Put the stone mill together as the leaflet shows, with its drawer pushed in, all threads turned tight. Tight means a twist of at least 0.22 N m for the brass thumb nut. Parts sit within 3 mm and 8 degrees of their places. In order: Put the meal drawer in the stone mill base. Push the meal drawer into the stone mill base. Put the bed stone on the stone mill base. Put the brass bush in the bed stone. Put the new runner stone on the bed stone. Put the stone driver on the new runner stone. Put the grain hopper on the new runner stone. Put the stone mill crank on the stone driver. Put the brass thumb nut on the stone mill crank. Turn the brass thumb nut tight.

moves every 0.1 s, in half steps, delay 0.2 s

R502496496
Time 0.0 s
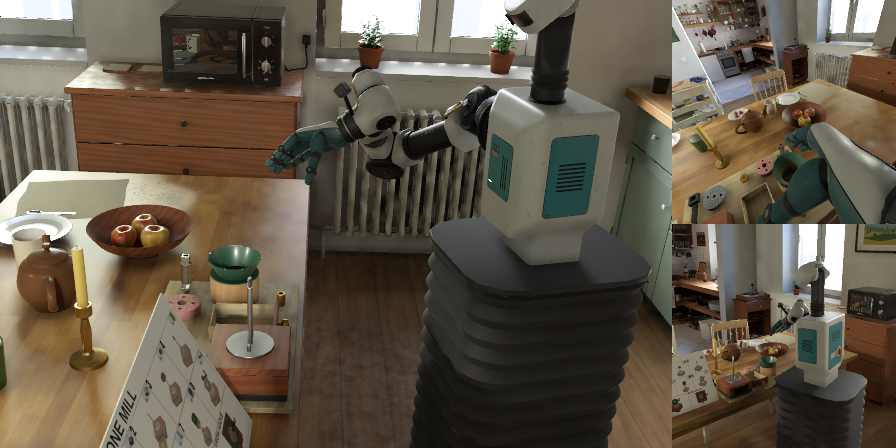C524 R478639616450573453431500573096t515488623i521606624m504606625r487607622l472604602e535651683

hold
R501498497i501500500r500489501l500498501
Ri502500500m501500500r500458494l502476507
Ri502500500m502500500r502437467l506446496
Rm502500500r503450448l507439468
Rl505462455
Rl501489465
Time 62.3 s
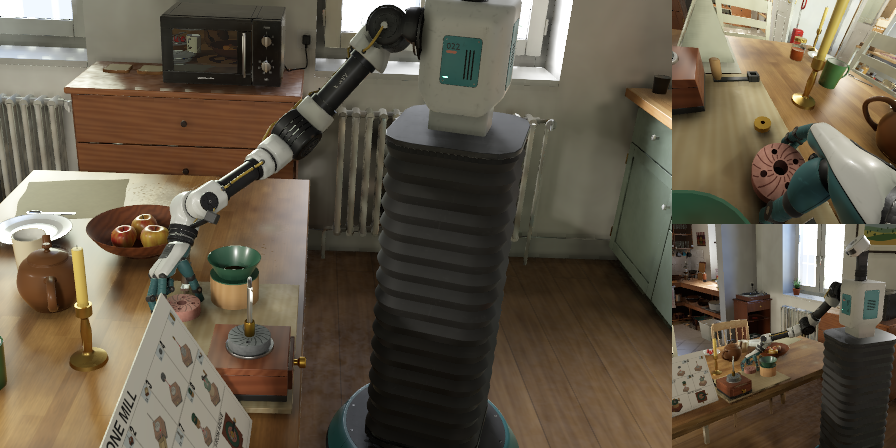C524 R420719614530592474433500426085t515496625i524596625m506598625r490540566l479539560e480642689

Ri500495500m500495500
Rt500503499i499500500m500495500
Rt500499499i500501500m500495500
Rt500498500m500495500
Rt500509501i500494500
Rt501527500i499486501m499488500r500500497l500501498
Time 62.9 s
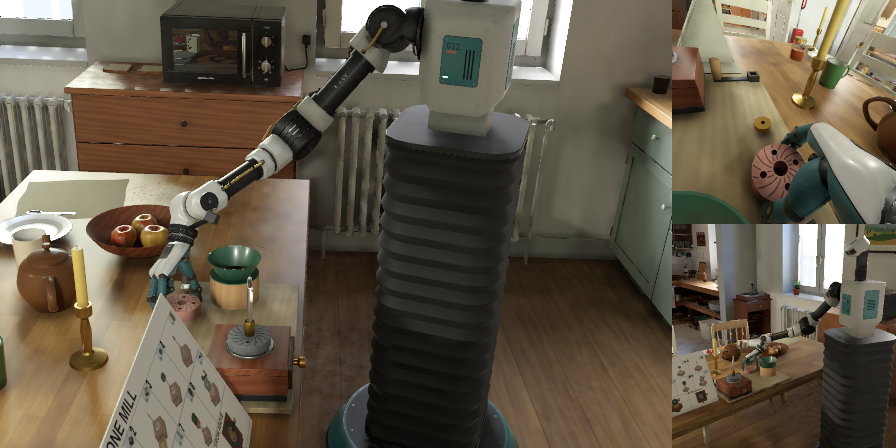C524 R420719614530592474433500426077t515500624i524593625m507592625r490540566l479539560e480643689

Rt502542495i499479500m499481498l501500497
Rt503544493i498478499m499479497r500500497l501500497
Rt503544493i498477499m499478496r500500497l501501497
R504492500i498477498r500500497l501500497
R504466495r500500497l500500498
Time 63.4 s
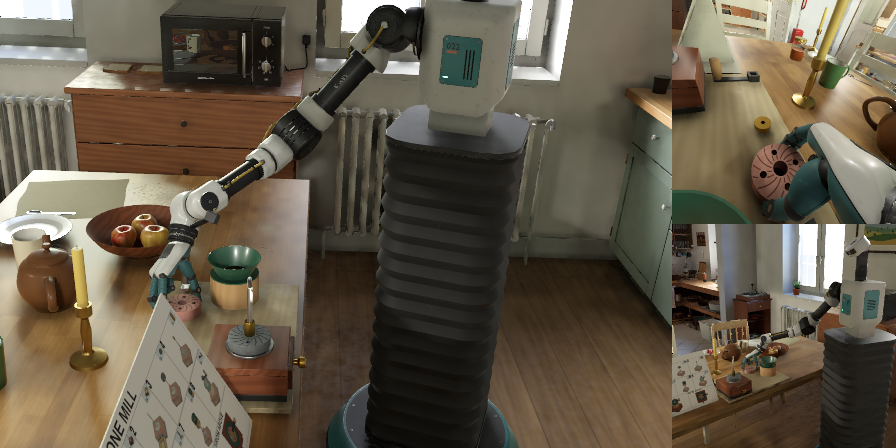C524 R420719614530592474433500426072t515503625i524591626m506590625r490540563l479539557e481643689

R508436486r500500497l500500498
R519416465
R532410448500498500500r500501498l500501498
R540410436
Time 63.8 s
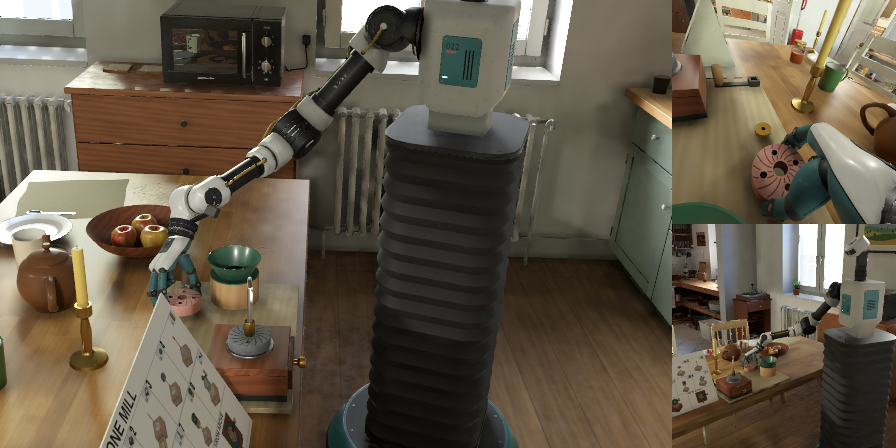C524 R421713612530592474433501426072t514503625i523590625m506590625r490540559l479539554e480643694

R544414434500498500500
R547418434500496500500r499501498l500501499
R549422438
R551422438
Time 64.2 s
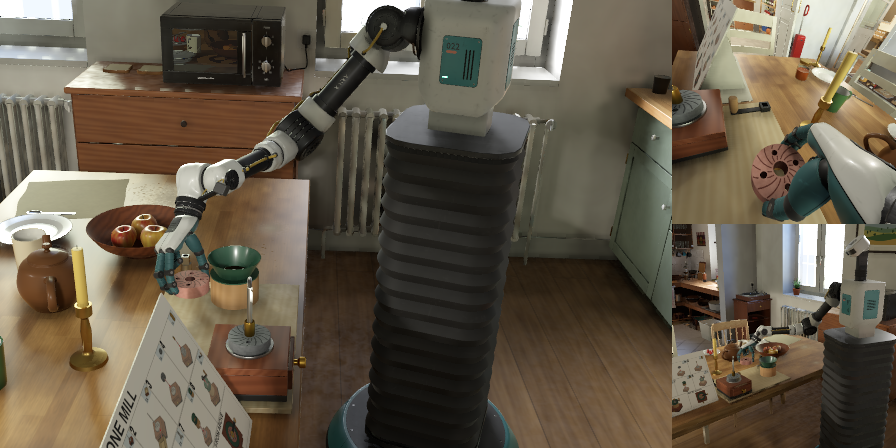C524 R428695600530592474434501425072t514503625i523590625m506590625r490541558l479540552e482644692

R553422437500498500500r500502499l500501499
R555422436
R555424436499496498500
R556428433
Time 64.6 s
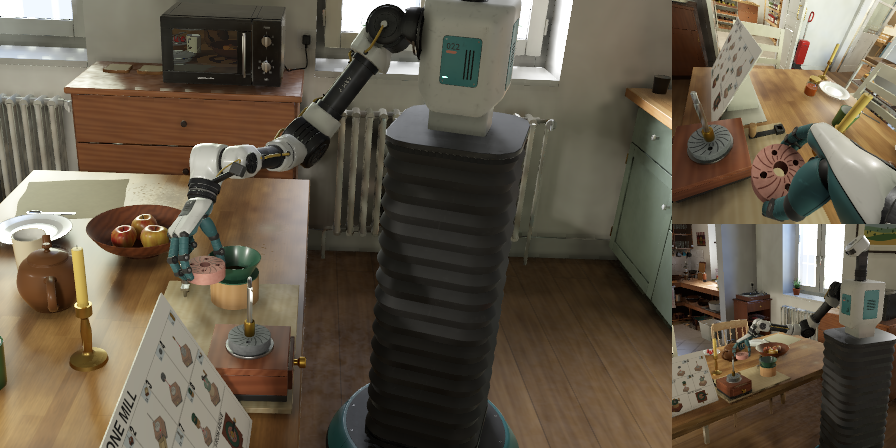C524 R439679585530592475435501424072t514503625i523590625m506590625r490542556l478542551e486645682

R558432430
R561448428500498500500
R564462424500496500500
R556482433
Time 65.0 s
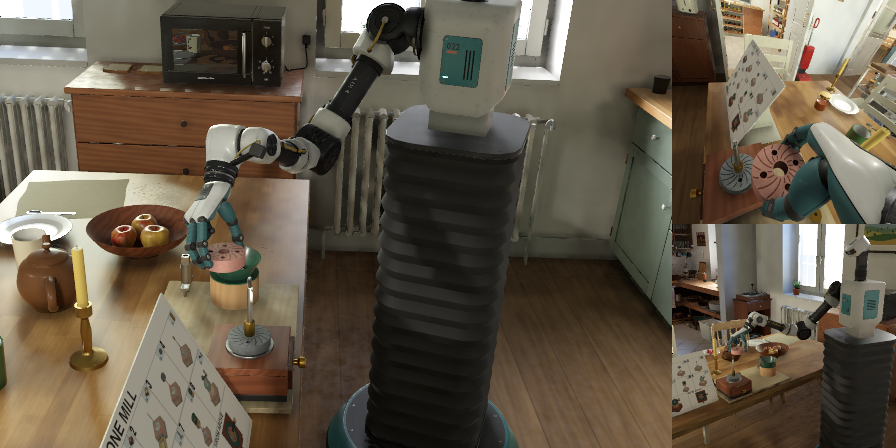C524 R450664571531592475436501423072t514503625i523590625m506590625r490543555l478542551e493644666

R544496450
R527502474
R509496495
R500494504498500501500
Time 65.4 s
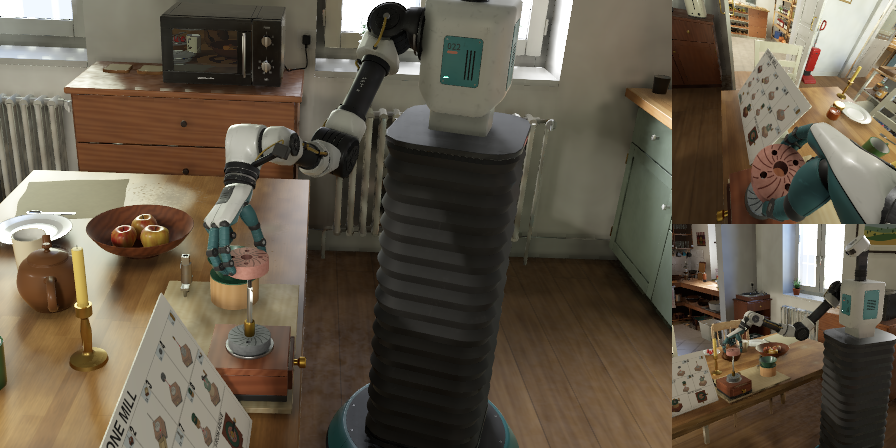C524 R462661556532592476438502422072t514503625i523590625m506590625r490543555l478542551e503640652

hold
R503500501
R502520499
R503544501
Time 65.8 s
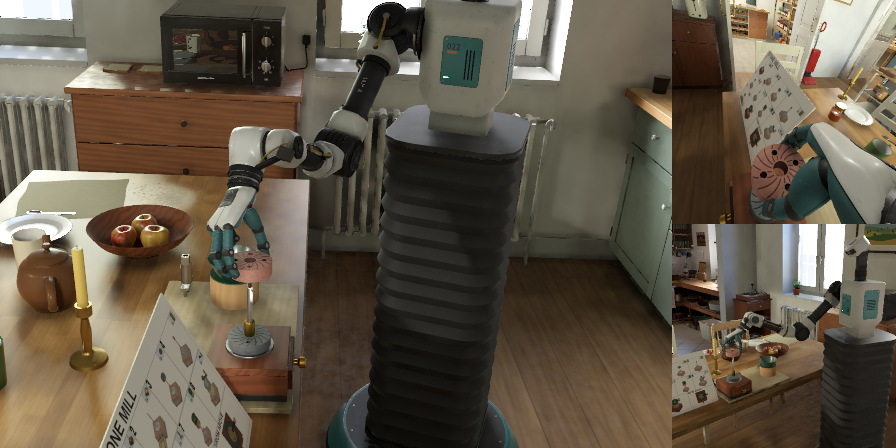C524 R463661555532592476438501422072t514503625i523590625m506590625r490543555l478542551e504640651

R502560503
R501564502
R501564502
R501562502
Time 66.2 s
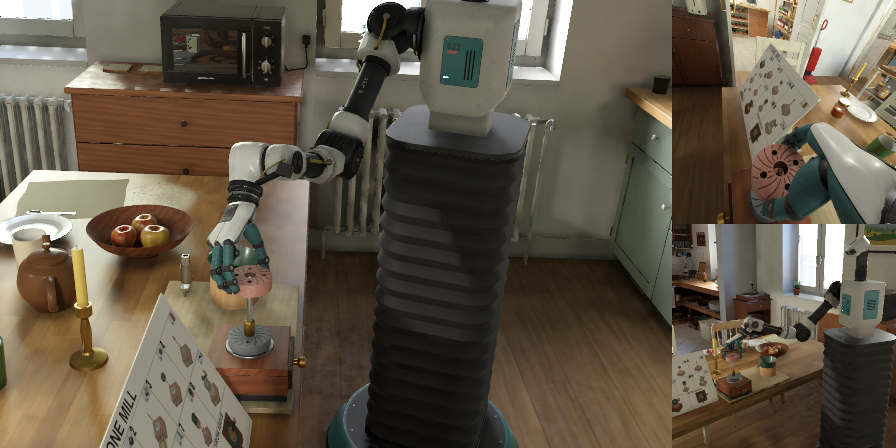C524 R463670555532592476438501422072t514503625i523590625m506590625r490543555l478542551e505641653

R501546502
R501528502
R503518501
R504514502
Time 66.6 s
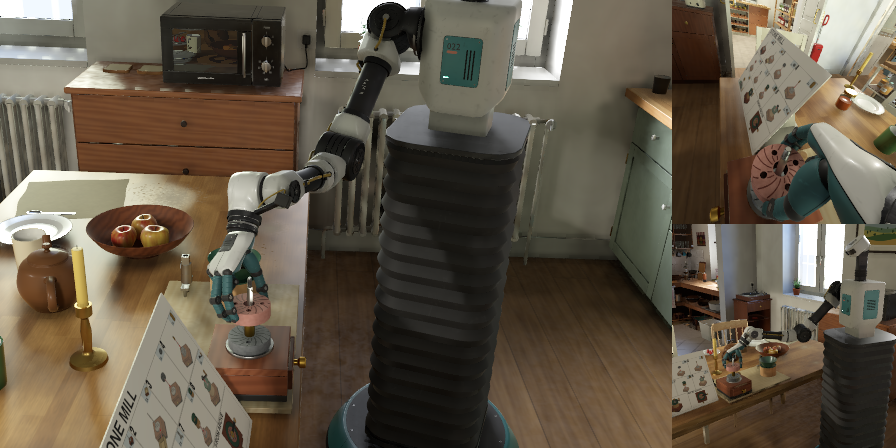C524 R462684555532592476438501422072t514503625i523590625m506590625r490543555l478542551e506642653

R504504502
hold
hold
R503502501
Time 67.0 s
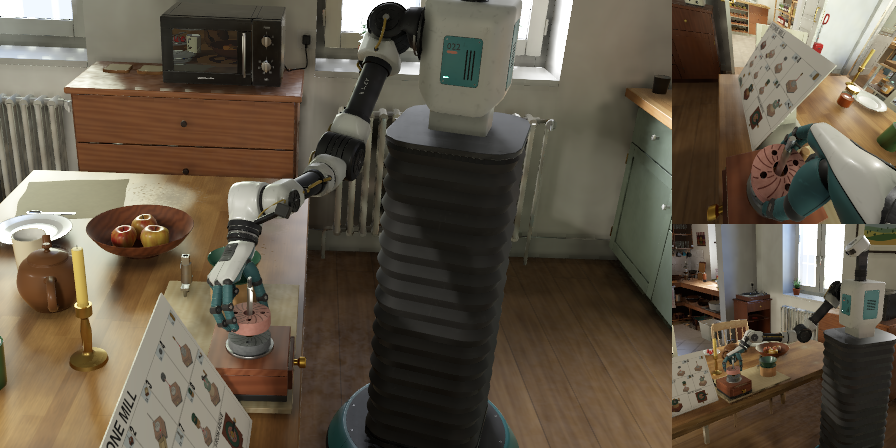C524 R462688555532592476438501422072t514503625i523590625m506590625r490543555l478542551e506643653

R503512501
R503514501
R504514502
R504512502
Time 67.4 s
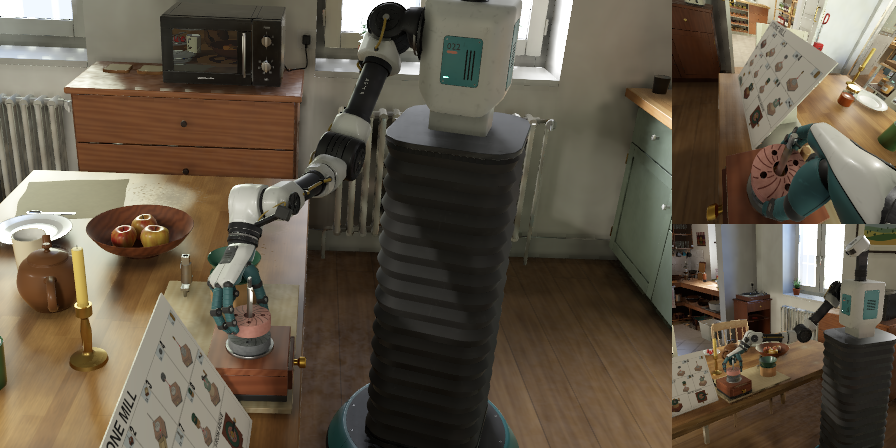C524 R462690555532592476438501422072t514503625i523590625m506590625r490543555l478542551e506642653

R504512502501500502500
hold
hold
R501500502
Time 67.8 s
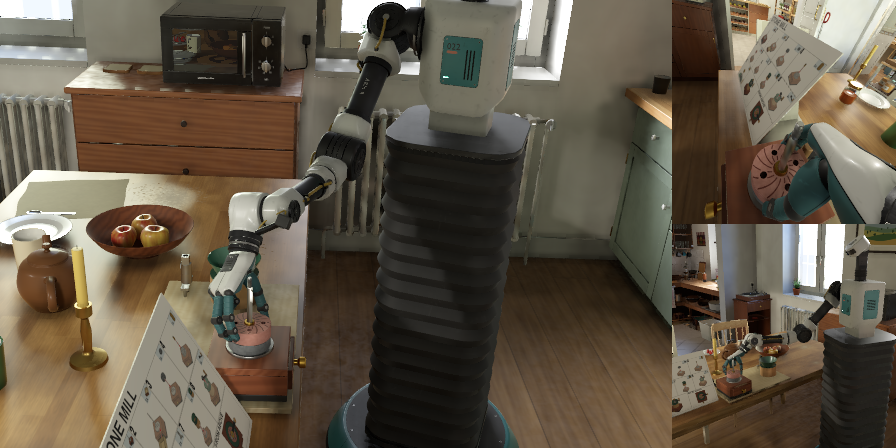C524 R462694555531592476438501422072t514503625i523590625m506589625r490543555l478542551e506642653

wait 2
R503502501t502534497i498483500m501484498
Rt500512500i499494500m500495499
Rt500499500i500501500m500501500
Rt500497500i500503500m499503500
R504500502t500496500i500505500m500505500
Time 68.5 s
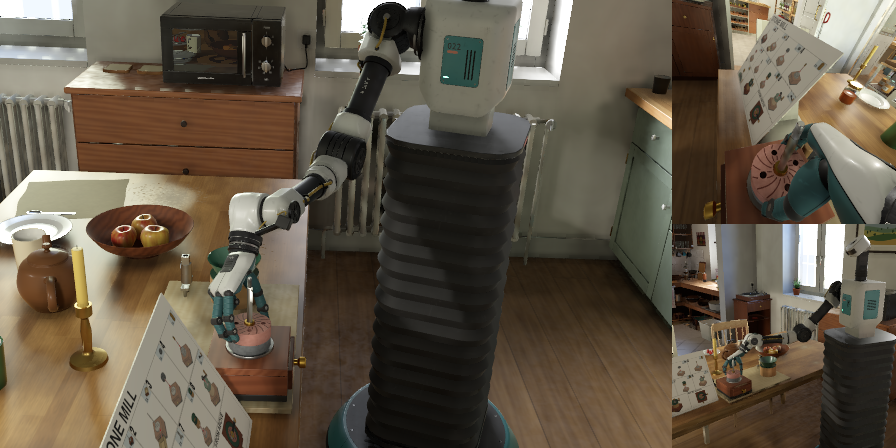C524 R462694555531592476438500422073t515502625i523590625m506590625r490543555l478542551e506642652

Rt500492500i500509500m500512500r500498504l501498503
Rt500494500i500508500m500509500l500499503
Rm500505500r500498507l501498506
Rr500500504l500499503
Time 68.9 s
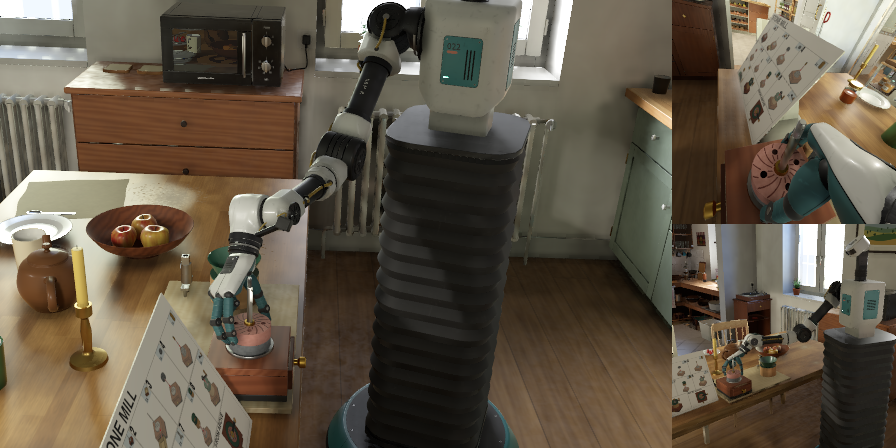C524 R462695555531592476438501422085t515496624i523596625m506596625r490543556l478542551e506642652

Rr500500502l501498503
R501492502r500500502l501499503
R495468508
R487446517r500500502
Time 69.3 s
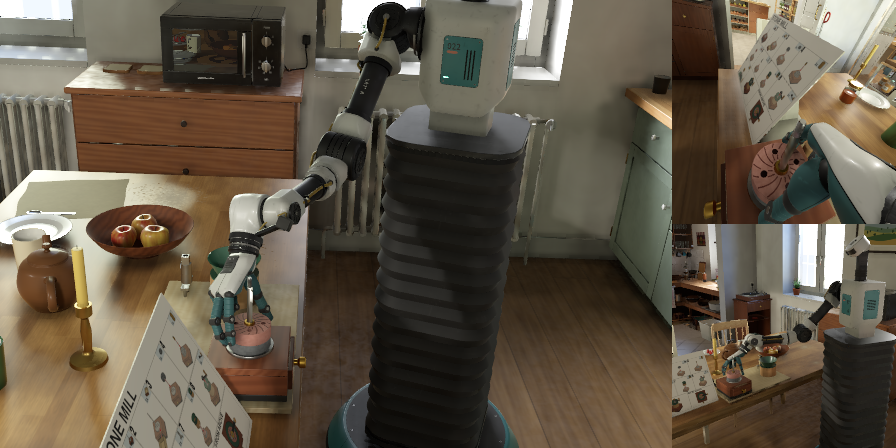C524 R462695555531592476438501422094t514492624i523601625m506601625r490541562l478539556e506642652

R472446543500506500500r500500502l500500501
R461460571499512498500
R458476589499518498500r500499501
R457488594499520498500
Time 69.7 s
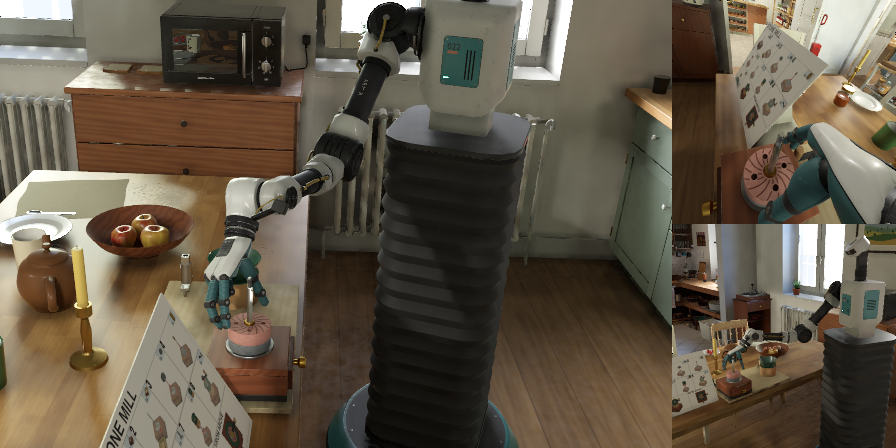C524 R459686559530592475436500423094t515492624i523601625m506601625r490541565l479539559e504644657

R455496595499520498500
R454500598500522500500
R454502598500522500500
R454504598499520498500
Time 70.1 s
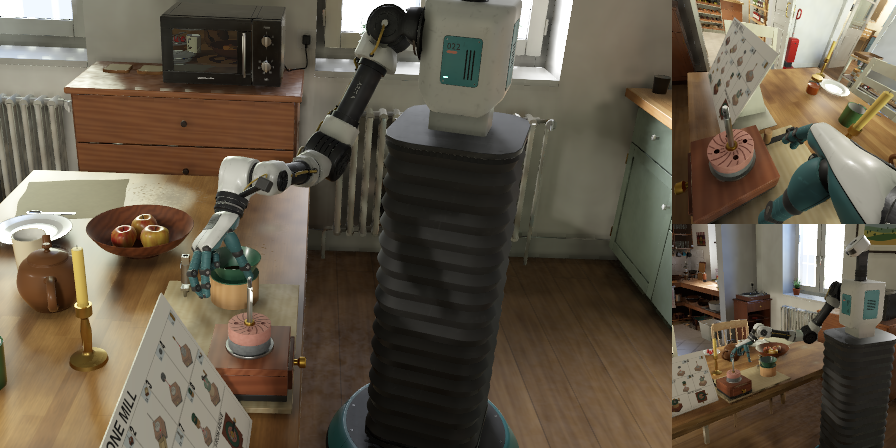C524 R449684579527591470426500433094t515492624i523601625m506601625r490540566l479539559e498651677

R456504597497520499500
R456504597500522500500
R454504598500522500500
R455506595500522500500
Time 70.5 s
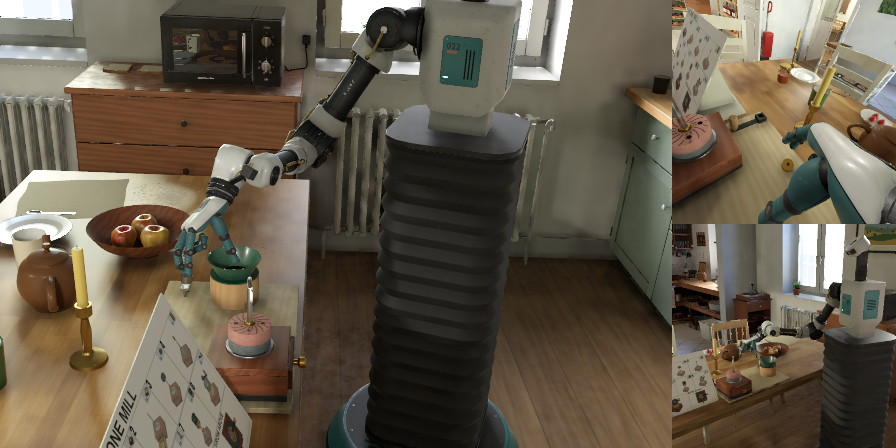C524 R438685600522591465416500446094t515492624i523601625m506601625r490540566l479539559e489650700

R456512597500522500500
R457514594499520498500
R460524592499520498500
R463532586498522501500
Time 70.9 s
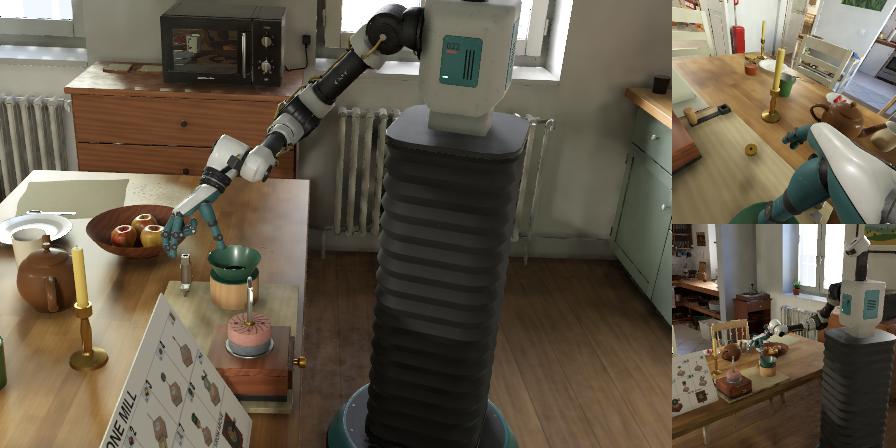C524 R428687622516591462408500461094t515492624i523601625m506601625r490540566l479539559e480639723

R472534569498518501500
R482532551500514500500
R491518527
hold
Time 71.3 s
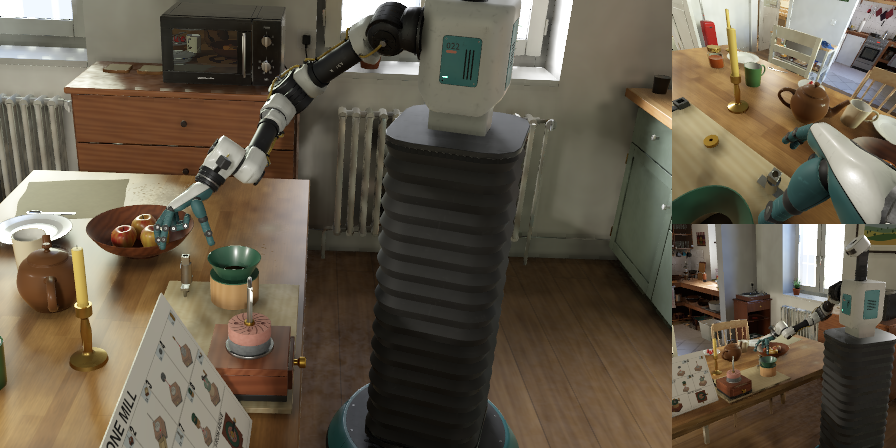C524 R419694641511590459403500475094t515492624i523601625m506601625r490540566l479539559e476628735

hold
R502498499
R502500496t500505500i500494500m500494500
R503514489t500511500i500488500m500487500
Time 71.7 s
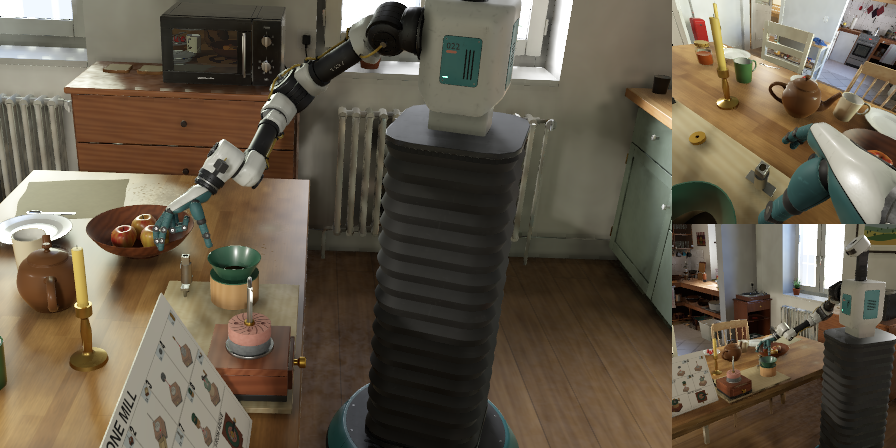C524 R418696644509590458402500478094t515492624i523601625m506601625r490540566l479539559e477628736

R505528481500498500500t500511500i500489500m500488500
R507536477t500510500i500489500m500488500
R505536478t500510500i500488500m500488500
R505536481t500511500i500489500m500488500
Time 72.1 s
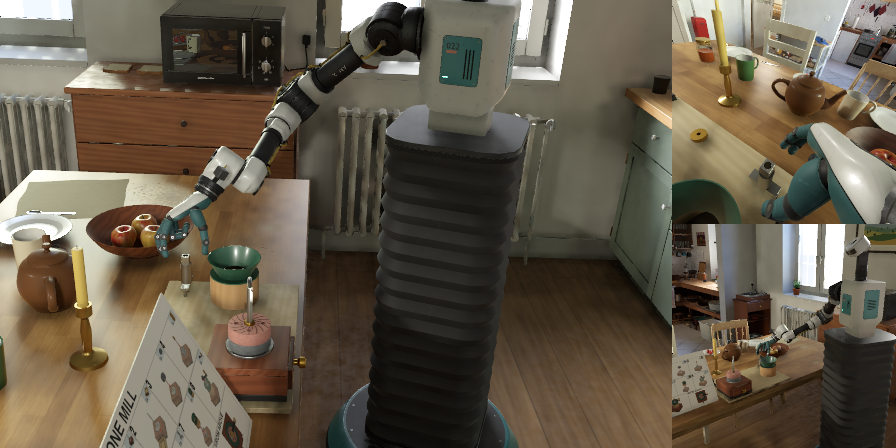C524 R418701642510590458403500477070t515503625i523589625m506589625r490540566l479539559e480633733

R507530484t500509500i500495500m500495500
R505516490t500502500
Rt501508499i500494499m500495499r500500499l500501499
R502498499t500503500i500497500m501498500r500500501l500501500
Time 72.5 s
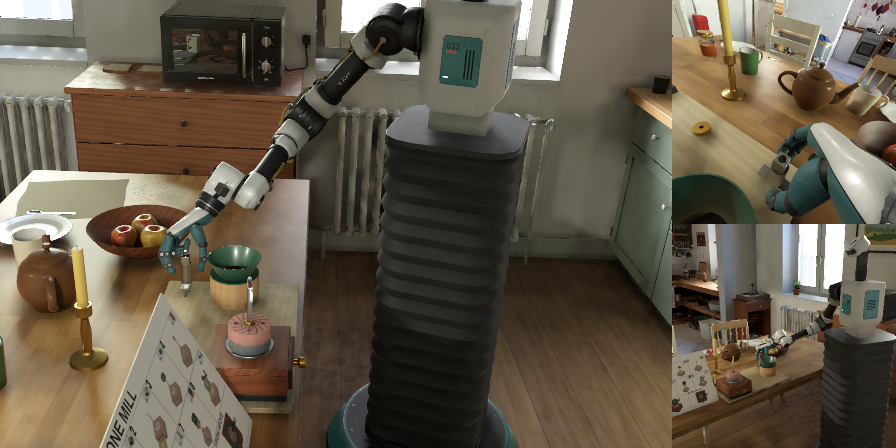C524 R419709638510590458403500477048t515515625i523578626m506578625r490540566l479539559e486642726

Rt501511498i500494499m500495499r500500499
Rt500499500i500501500m500501500r500500501l500500501
Rt500498500
Rm500502501
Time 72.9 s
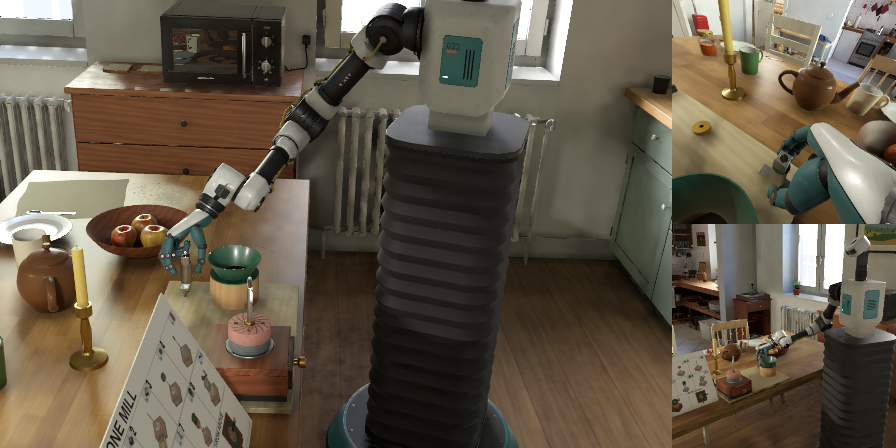C524 R419709638510591459403500477036t515522624i523573625m506574624r490540566l479539559e487643725

hold
R501496497
hold
hold
hold
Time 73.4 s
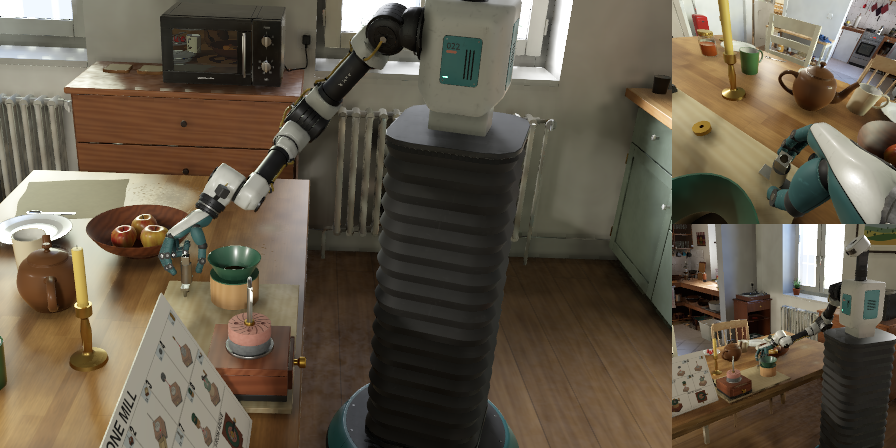C524 R419709637510590459403500477042t515518624i523575625m506576625r490540566l478539560e487643725

Rt500505500i500496500m500495500
hold
Rt500505500i500496500m500495500
Rt500504500i500496500m500495500
Rt500504500i500496500m500495500
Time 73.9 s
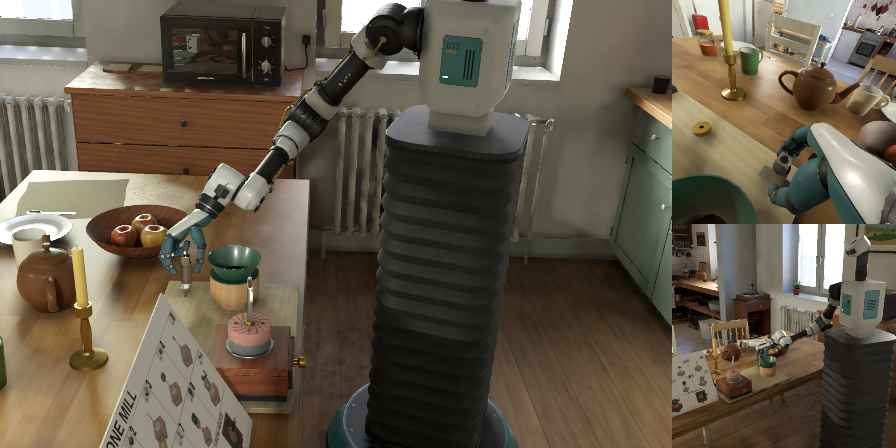C524 R419709637510590459403500477034t515522624i523572625m506571625r490540566l478539560e486643725

Ri500496500m500495500
Rt500504500i500496500m500495500
Rt500504500i500496500m500495500
Rt500504500i500496500m500495500
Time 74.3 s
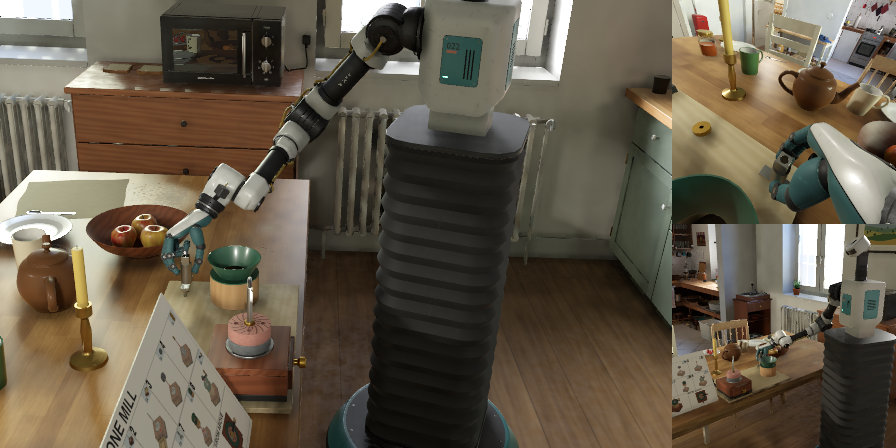C524 R419709637510590459403500477024t515527624i523567625m506565625r490540566l478539560e486643725

Rt500499500i500496500m500499500
Ri500496500
Rt500502499i500501500m500498499
Rt500510498i500499499m500495498r500500499l501500499
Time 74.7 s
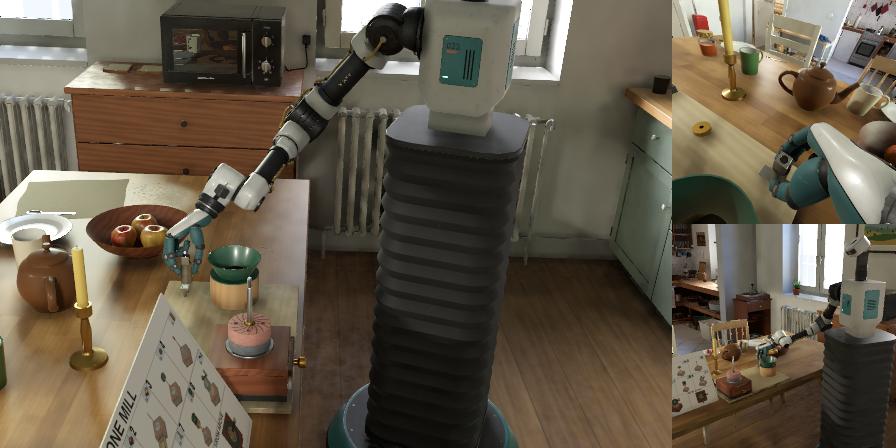C524 R419709637510590458403500477020t515527625i523563625m506562626r490540566l478539560e486643725

Rt501515496i499496498m500493497r500500497l501500497
hold
Rt501512497i499494499r500500497l501500497
R503482498m500493497r500500497l501500498
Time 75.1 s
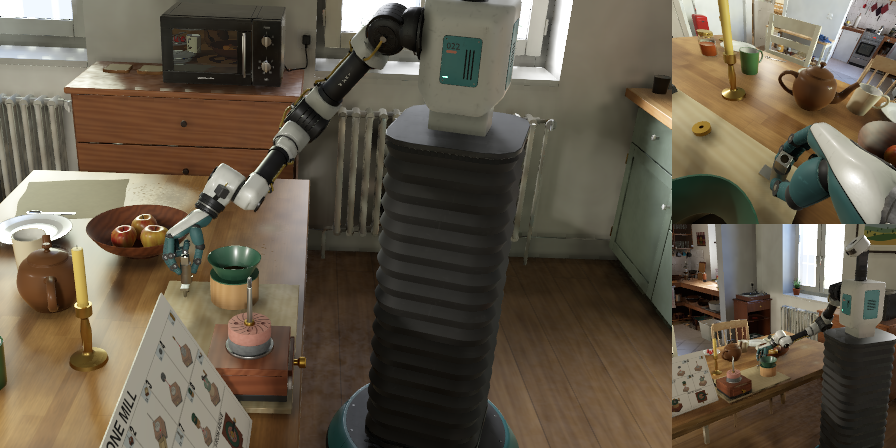C524 R419709637510591459403500477017t515530624i523563625m506562625r490540564l479539558e486643725

R503456498t501512497r500500497l500500498
R501430497t501514496i499494498m500492497r500500497l500500498
R502416496t502515496i499493498m499491497r500500497l500500498
R510414475502498499500t502516495i499493497l500501498
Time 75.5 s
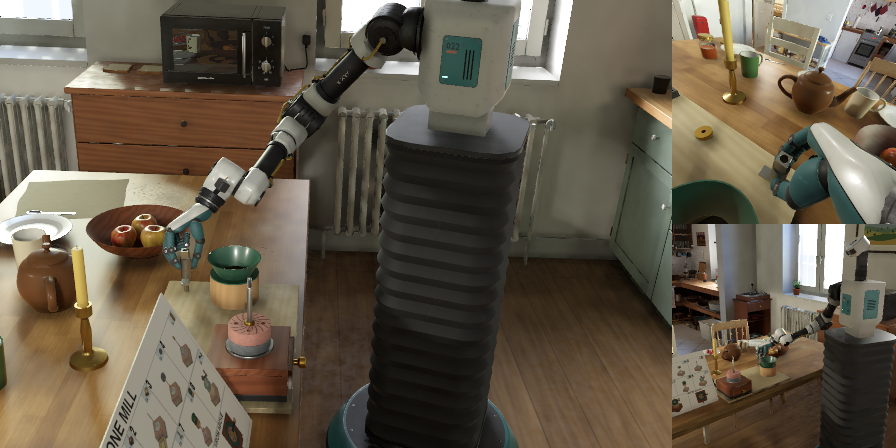C524 R419703637509590459403500478017t515530624i523562625m506562625r490540561l479539555e485641727

R524424443503498501500t502517495m499491496r500501498l500501498
R532436417503498501500r500501498l500501498
R537442407503498501500
R539448406503498501500
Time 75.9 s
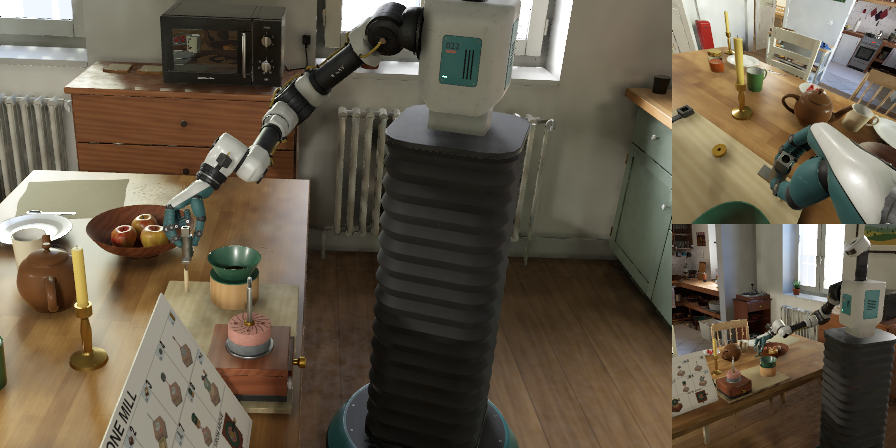C524 R422687629509591460403500477017t515530624i523562625m506561626r490540558l479540552e478634729

R540450408503498501500r499501499l500501499
R543452409503498501500
R545452412
R546450411503500501500r500502499
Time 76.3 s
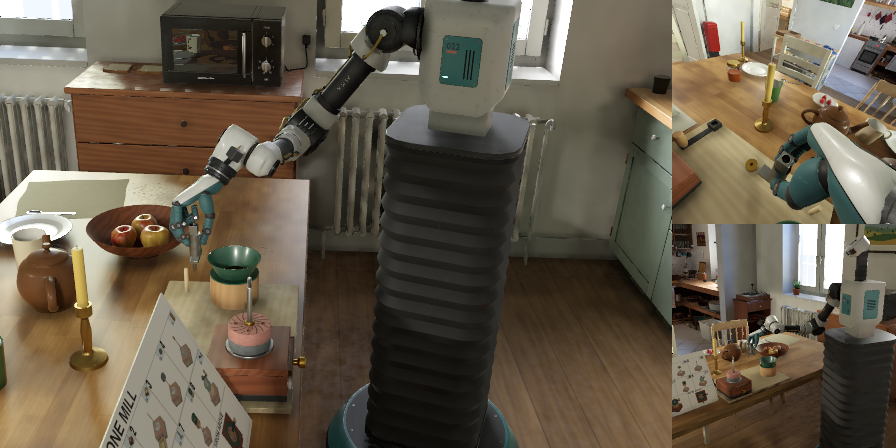C524 R430676609510592462403500475017t515530624i523562625m506561625r490541557l478541551e485647708

R545450409504500502500
R547452408
R548454410503498501500
R548454413503498501500
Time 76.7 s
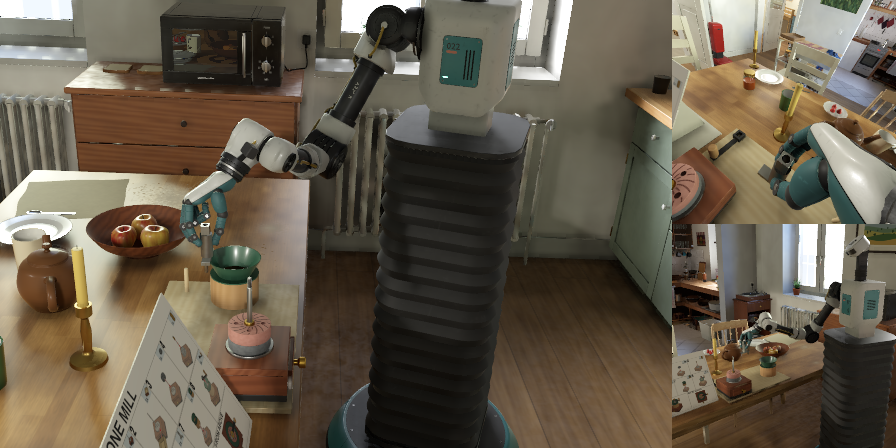C524 R439667589509593464403500475017t515530624i523562625m506561625r490543556l478542551e496651681

R550454413
R556460415501498502500
R561468416504498502500
R561478428
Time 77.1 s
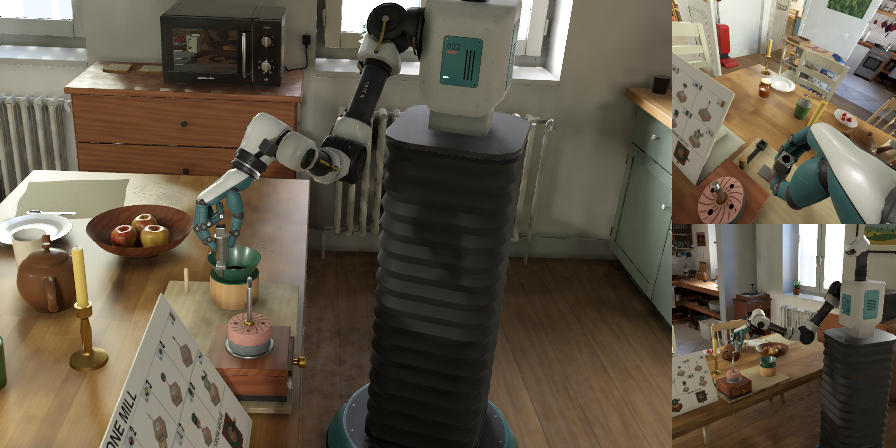C524 R450658569510593466403500474017t515530624i523562625m506561625r490543556l478542551e507646658

R556492445500498500500
R540502469500498500500
R519498489
hold
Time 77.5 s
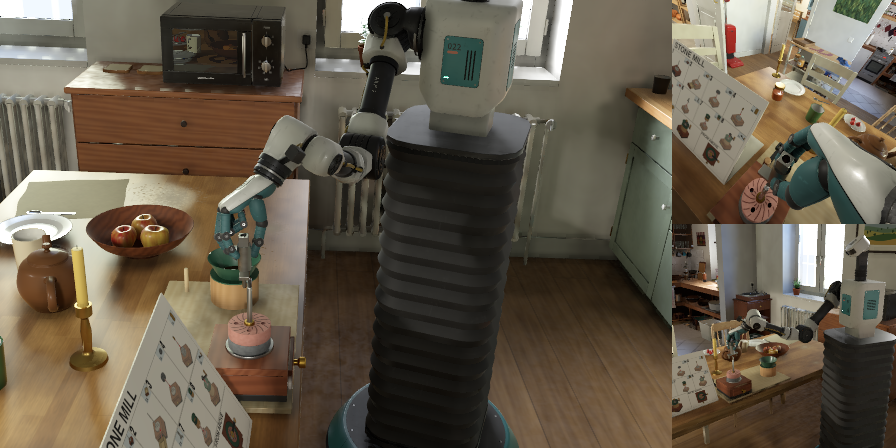C524 R462656555510594468404501472017t515530624i523562625m506561625r490543556l478542551e517639644

hold
hold
hold
hold
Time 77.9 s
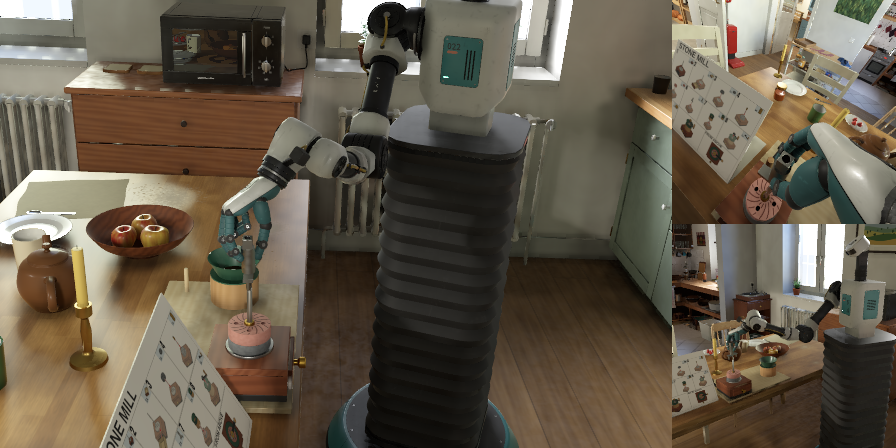C524 R462656554509594468404500472017t515530624i523562625m506561625r490543556l478542551e519638643

R505496504
hold
hold
hold
R502496503494500501500
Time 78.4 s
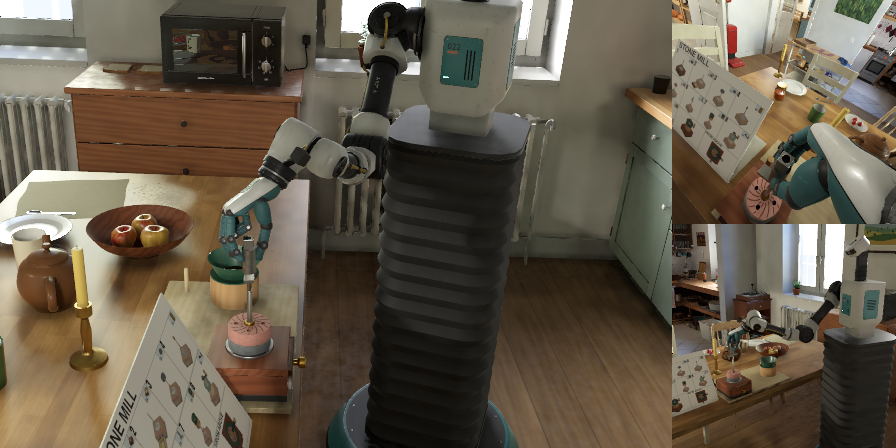C524 R463656554510594468404500472017t515530624i523562625m506561625r490543556l478542551e519639643

R503500505490500503500
R503506505
R504510502
R503512501
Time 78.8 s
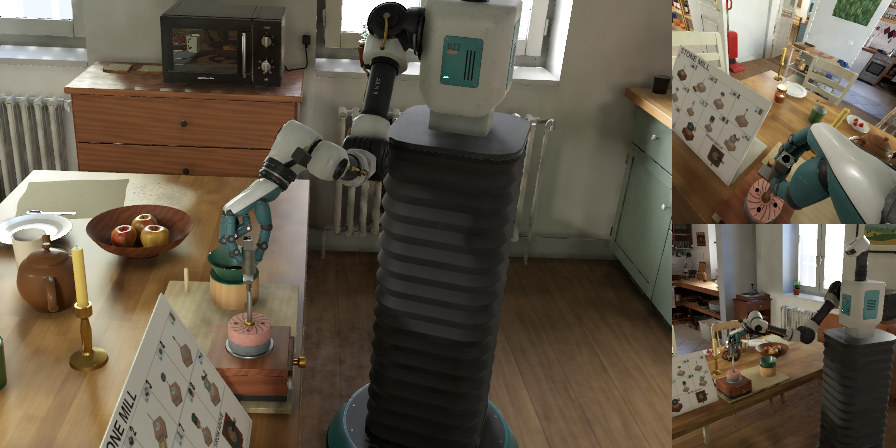C524 R463657555508593464404498472017t515530624i523562625m506561625r490543556l478542551e519640645

R503514501
R501514502
R502512503
R504512502
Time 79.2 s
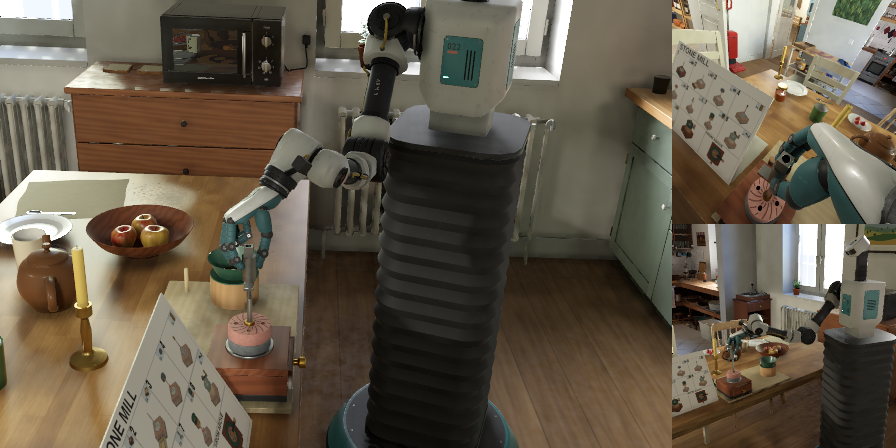C524 R463661554508593464404498472017t515530624i523562625m506561625r490543556l478542551e520641646

R504512502
R503506501
hold
hold
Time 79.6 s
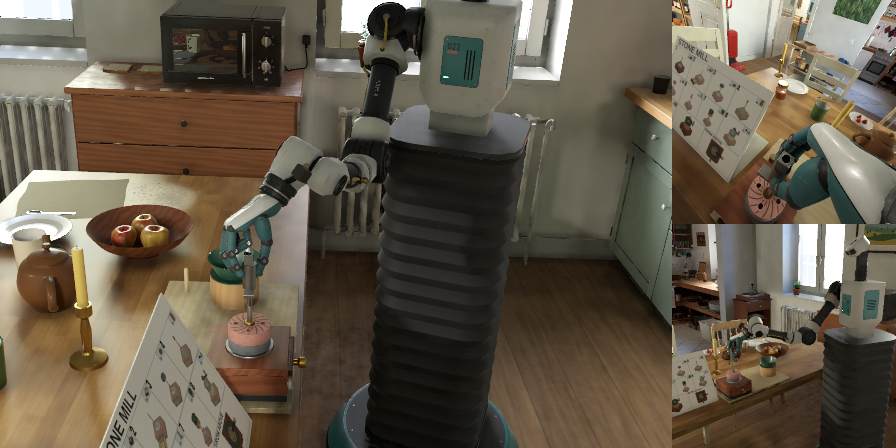C524 R463665555508593464404498472017t515530624i523562625m506561625r490543556l478542551e520642647

hold
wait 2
R501492502
hold
hold
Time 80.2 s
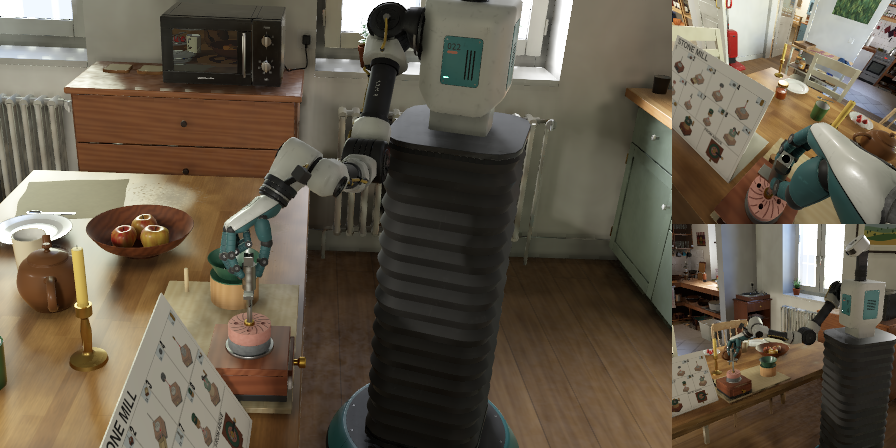C524 R463665555508593464404498472017t515530624i523562625m506561625r490543556l478542551e520642647

hold
R504518502
R504542502
R502554503
R501544502498500501500
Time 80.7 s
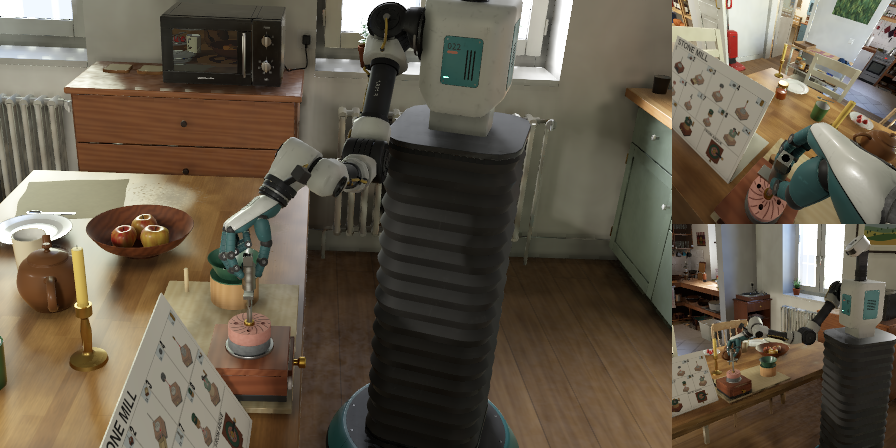C524 R463666555508593464404498472017t515530624i523562625m506561625r490543556l478542551e520643648

R503524501
hold
R503494501
hold
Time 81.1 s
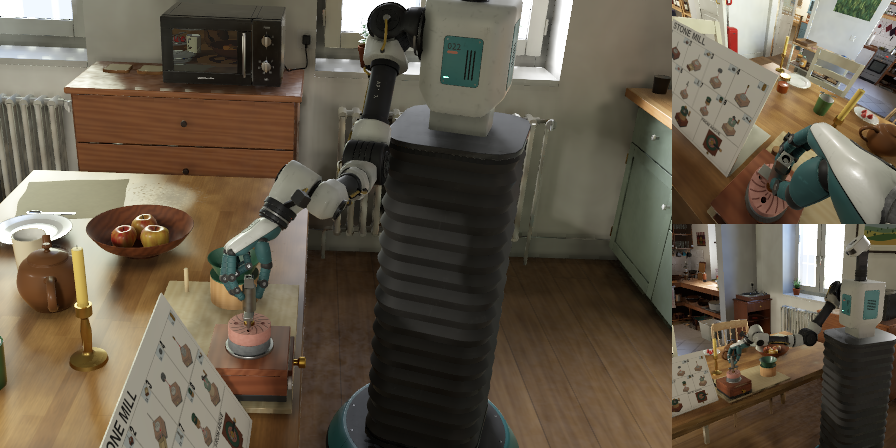C524 R463676555508593464404497472017t515530624i523562625m506561625r490543556l478542551e520644650

Rt500516495i499493498m500491496
R501498502500502500500
R501500502500506500500
R501500502
R501500502
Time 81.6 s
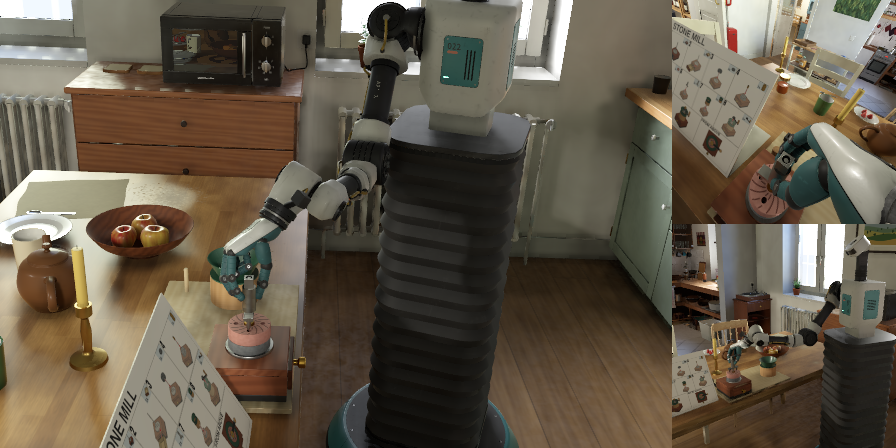C524 R463677555508593463404497473017t515530624i523562625m506561625r490543556l478542551e520644650

R500500500500494500500
R500498500500488500500
R501494502501484502500
R501494502501486502500
